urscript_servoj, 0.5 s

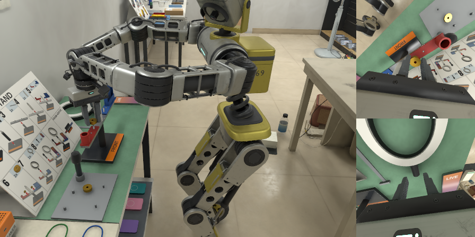R joints 94 15 -122 45 -55 84 34, 548 -176 859, -25 5 -97, -19 -98 0, 40. L joints 100 33 -97 85 99 -89 -8, 500 157 965, 0 0 -100, 86 51 0, 27. Torso joints 379. Base. Camera 324 1006 1472, -11 -85 -52, -99 12 1
servoj([1.6462, 0.2652, -2.1368, 0.7901, -0.9677, 1.4613, 0.5894]) # right
rq_move(163) # right
servoj([1.7482, 0.5814, -1.6984, 1.4912, 1.7217, -1.5573, -0.1339]) # left
rq_move(194) # left
set_torso([0.379])
set_base([0.000, 0.000, 0.0000])

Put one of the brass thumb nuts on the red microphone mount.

servoj([1.7310, 0.5825, -1.7028, 1.4949, 1.7084, -1.5419, -0.1314]) # left
rq_move(255) # left
